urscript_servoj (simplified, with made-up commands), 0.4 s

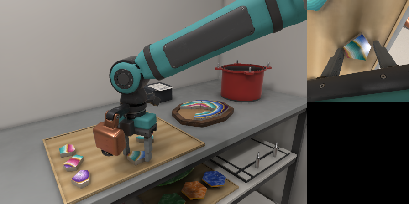R joints -34 -7 121 0 66 -79, 466 278 26, 0 0 -100, -92 -39 0, 62. Camera 23 556 359, 74 -58 -33, -63 -78 -4
servoj([-0.6001, -0.1252, 2.1201, 0.0011, 1.1439, -1.3751])
rq_move(112)

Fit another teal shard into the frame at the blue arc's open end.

servoj([-0.5984, -0.1234, 2.1192, 0.0011, 1.1464, -1.3768])
rq_move(161)
